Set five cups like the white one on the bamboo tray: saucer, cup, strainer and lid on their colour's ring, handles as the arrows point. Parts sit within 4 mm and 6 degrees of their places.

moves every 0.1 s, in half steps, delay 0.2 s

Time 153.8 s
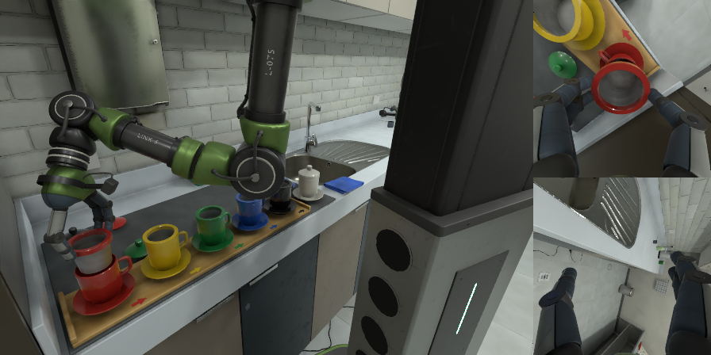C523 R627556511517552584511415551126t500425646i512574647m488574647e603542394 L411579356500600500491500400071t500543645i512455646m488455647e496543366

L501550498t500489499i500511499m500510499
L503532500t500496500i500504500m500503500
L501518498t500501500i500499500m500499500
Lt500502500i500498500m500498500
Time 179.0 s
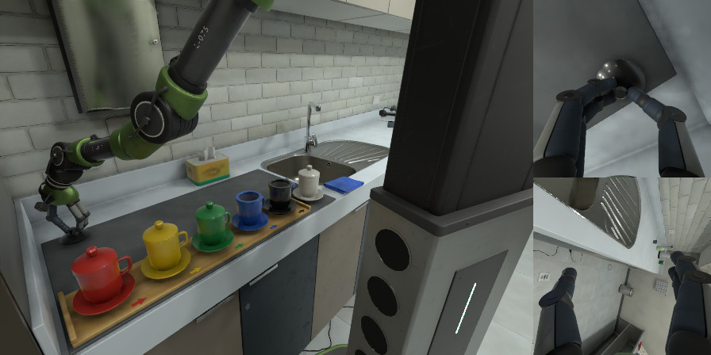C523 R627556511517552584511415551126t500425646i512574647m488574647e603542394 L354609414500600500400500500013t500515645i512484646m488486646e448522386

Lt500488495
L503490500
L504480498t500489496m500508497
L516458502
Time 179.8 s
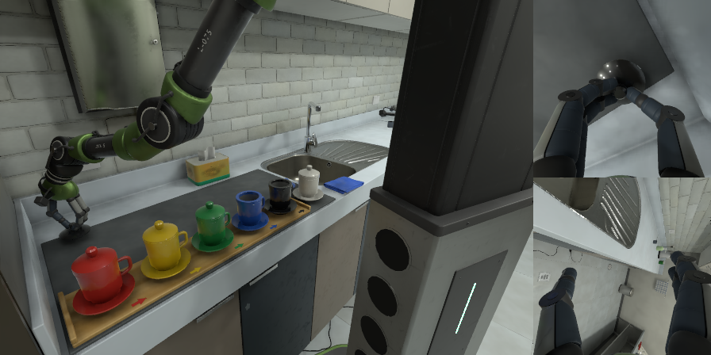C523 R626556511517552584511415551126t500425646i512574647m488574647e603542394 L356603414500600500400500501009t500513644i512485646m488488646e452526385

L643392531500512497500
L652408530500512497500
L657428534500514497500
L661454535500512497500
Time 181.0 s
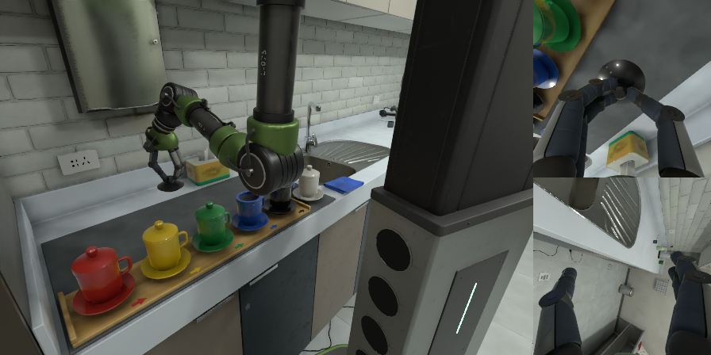C523 R627556511517552584511415551126t500425646i512574647m488574647e603542394 L429575432501600500402501521009t500513644i512485646m488488646e502543368

L663500536500512497500
L663500536500514497500
L663500536500514497500
L663502536500514497500
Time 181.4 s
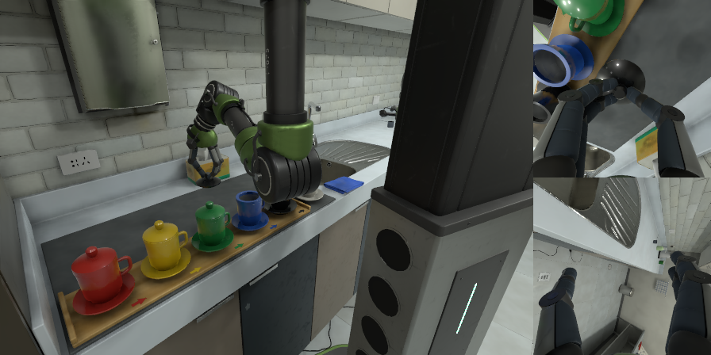C523 R627556511517552584511415551126t500425646i512574647m488574647e603542394 L456575438502600499404502528009t500513644i512485646m488488646e507543359

L663502536500514497500
L660502536500512497500
L652500533501512496500
L629504528501510496500
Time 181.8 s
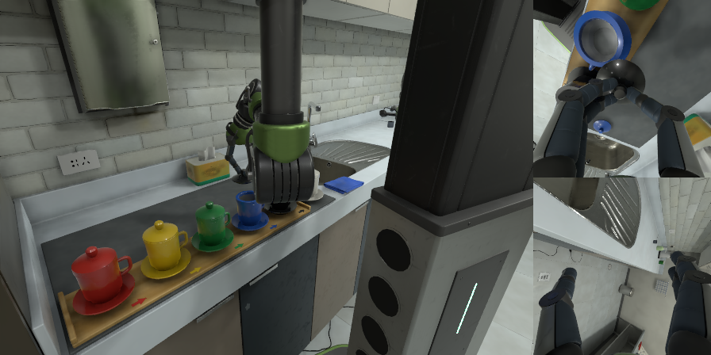C523 R627556511517552584511415551126t500425646i512574647m488574647e603542394 L486575445502600499407503537009t500513644i512485646m488488646e504543357

L596512521500508497500
L560514512
L531510505
L512504501
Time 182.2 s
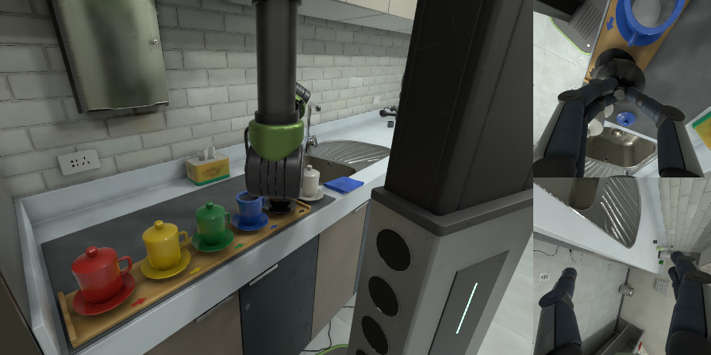C523 R627556511517552584511415551126t500425646i512574647m488574647e603542394 L507576450503600498409503542009t500513644i512485646m488488646e503543363

hold
Lt500490496i500511496
hold
L500500497
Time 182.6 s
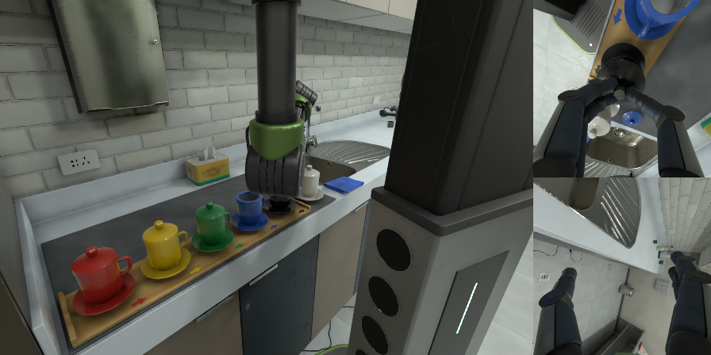C523 R627556511517552584511415551126t500425646i512574647m488574647e603542394 L509577451504600498409504542009t500513644i512485646m488488646e503543363

L500510497
L500520497
L500524497
L500524497t500492497i500508497m500506498
L500516497t500497499i500503499m500502499
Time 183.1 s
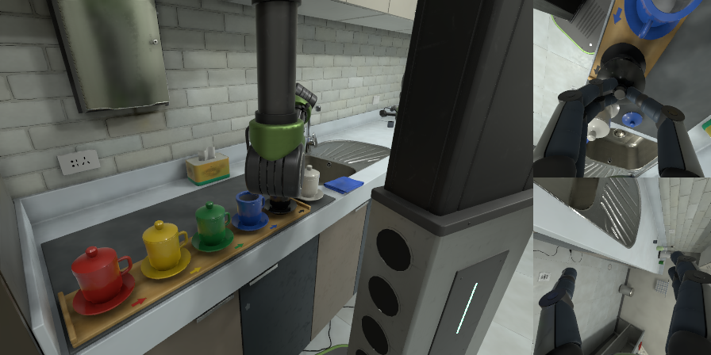C523 R627556511517552584511415551126t500425646i512574647m488574647e603542394 L509580451504600498409504542009t500513644i512485646m488488646e503543363

L500510497t500501500i500499500m500499500
Lt500502500i500498500m500498500
Lt500503500i500497500m500497500
L501498498t500504500i500496500m500496500
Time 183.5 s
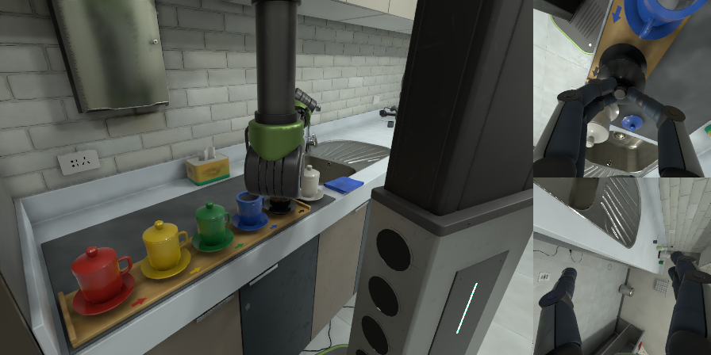C523 R627556511517552584511415551126t500425646i512574647m488574647e603542394 L509582451504600498409504542013t500515644i512484646m488486646e503543362

L501494498t500505500i500496500m500495500
L501484498t500510500i500491500m500490500
L500474500t500509501
L501462506t500507501m500493501
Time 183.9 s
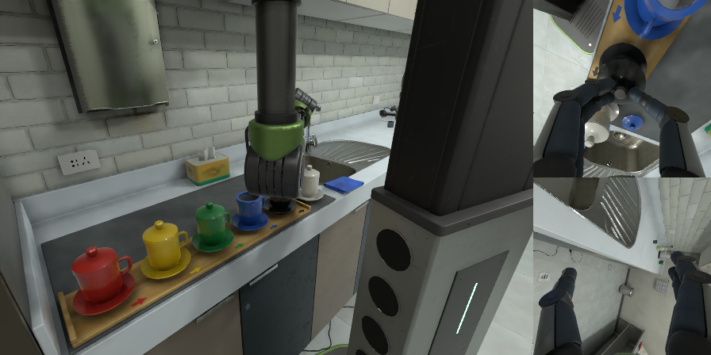C523 R627556511517552584511415551126t500425646i512574647m488574647e603542394 L509582451504600498409504542024t500521645i512479646m488480646e503543362

L503454517500496500500
L509462544500490500500
L516478576500484503500m500499500
L522492611500478503500
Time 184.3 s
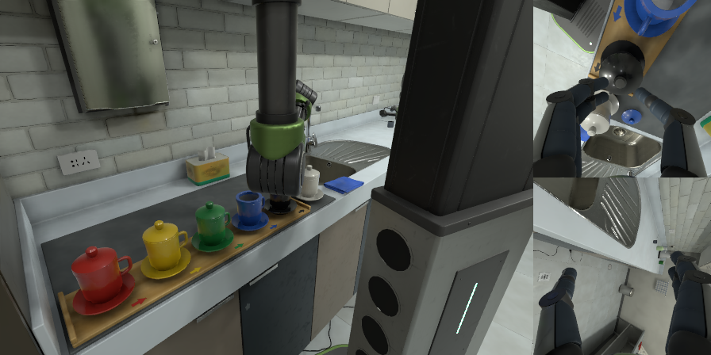C523 R627556511517552584511415551126t500425646i512574647m488574647e603542394 L509576453504600498409504541037t500527645i512473646m488474647e504543365

L527502635502474504500
L529520649502470504500
L530542651502470504500
L527568642502472504500
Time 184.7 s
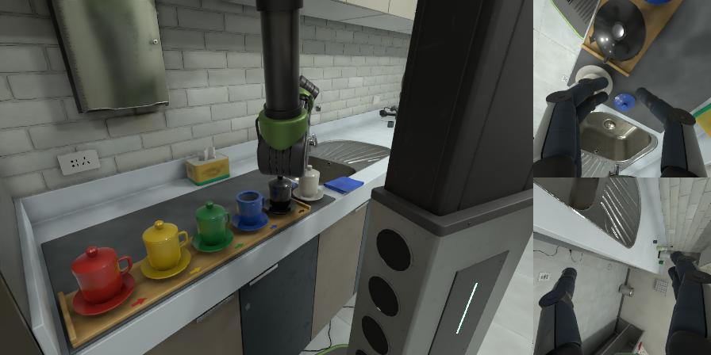C523 R627556511517552584511415551126t500425646i512574647m488574647e603542394 L513576475502600499404502527037t500528645i512473646m488473647e510540389

L524588625503476502500
L518598593502480501500
L512598564503486500500
L506578532
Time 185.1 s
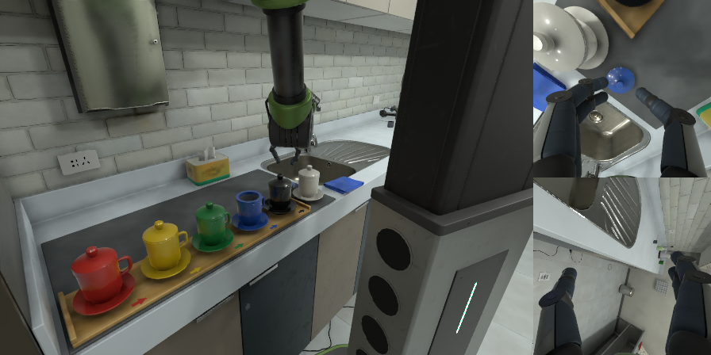C523 R627556511517552583511415551126t500425646i512574647m488574647e603542394 L517587496500600499401500514037t500528645i512473646m488473647e514533407

L502556511
L500530500
hold
hold
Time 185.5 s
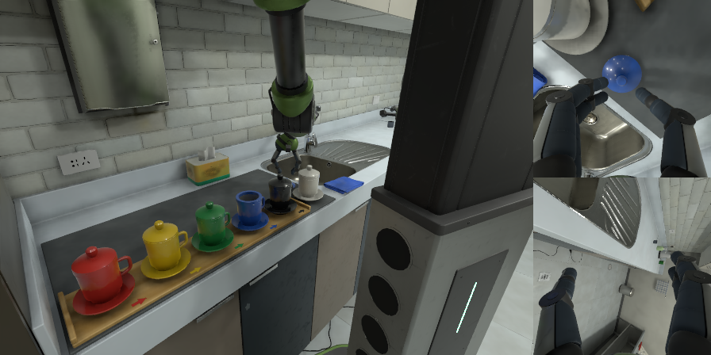C523 R627556511517552584511415551126t500425646i512574647m488574647e603542394 L518600502500600500400500509037t500528645i512473646m488473647e517526418

hold
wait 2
L498498496
L496498495
hold
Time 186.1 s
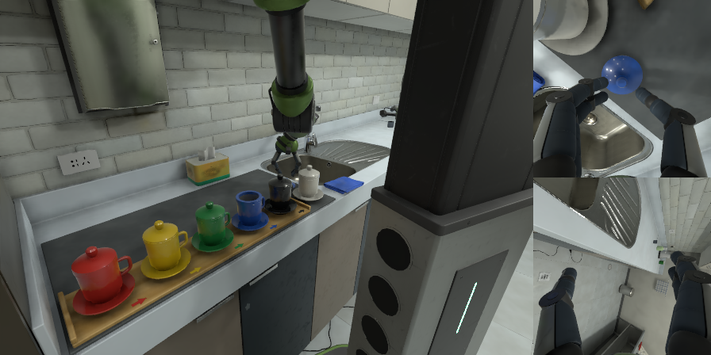C523 R627556511517552584511415551126t500425646i512574647m488574647e603542394 L518600502500600500400500509037t500528645i512473646m488473647e516527418

hold
hold
hold
L498516499
L501534498
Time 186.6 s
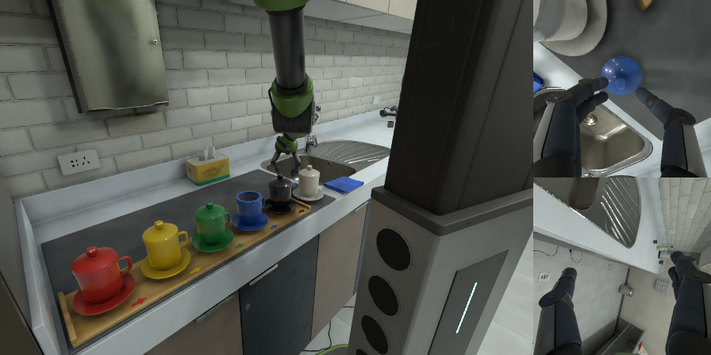C523 R627556511517552584511415551126t500425646i512574647m488574647e603542394 L518600502500600500400500509037t500528645i512473646m488473647e516527418

L500544497
L500540497t500496500i500503500m500504500
L498526499t500488500i500511500m500512500
Lt500488500i500511500m500512500
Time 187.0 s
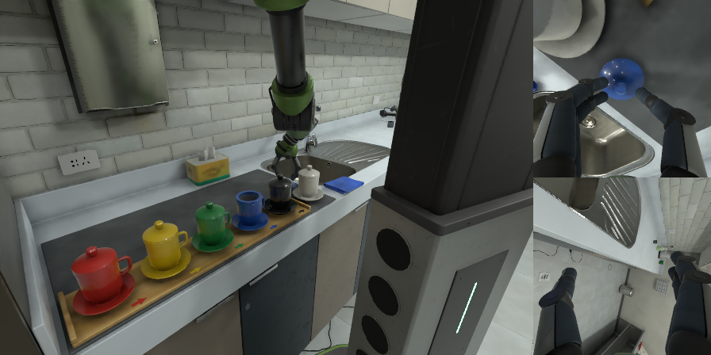C523 R627556511517552584511415551126t500425646i512574647m488574647e603542394 L518607502500600500400500509036t500527645i512473646m488474647e517525420

Lt500490500i500511500m500511500
Li500505500m500506500
Lt500500499i500505500
Lt500495498i500503499m500503499
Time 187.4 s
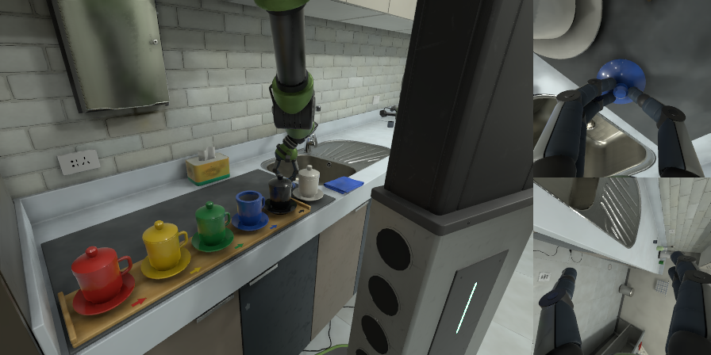C523 R627556511517552584511415551126t500425646i512574647m488574647e603542394 L518608502500600500400500509013t500515646i512484647m488486647e517525421

Lt500490496i500506497m500506497
L500496497t500486494i500508496m500509496
L500486497t500488495i500509496
L500472497t500488495i500511496m500508497
